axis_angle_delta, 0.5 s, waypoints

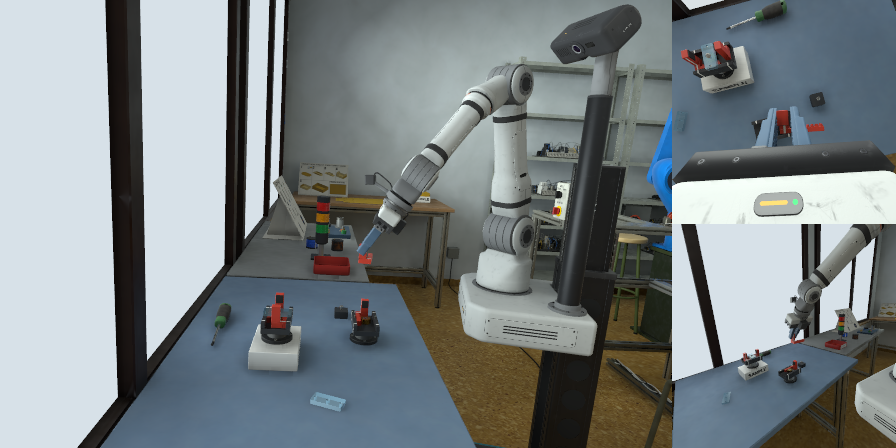R 435 276 215, 53 4 -85, 7 -100 0, 15. Base. Camera 295 1345 469, 19 -97 -18, -98 -20 6

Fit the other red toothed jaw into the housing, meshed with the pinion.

position: -2.8 7.1 -8.7; rotation: 0.01 0.02 1.00 9.2; gripper: 0.0
base: 0.0 0.0 0.0
